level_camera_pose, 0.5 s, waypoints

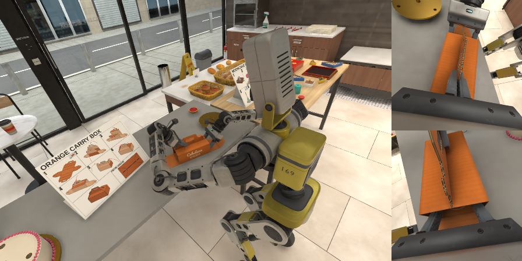R -28 764 859, -64 70 -30, -43 0 90, 66. L -133 697 810, 58 76 28, 42 0 -91, 3. Base. Camera 781, -6 60 80, 99 10 0
R493691465436570470457500590066 L467674452558576528542500409003 B500500500

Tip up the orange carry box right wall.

R502687469446580474457501590066 L467675452558577527542500409004
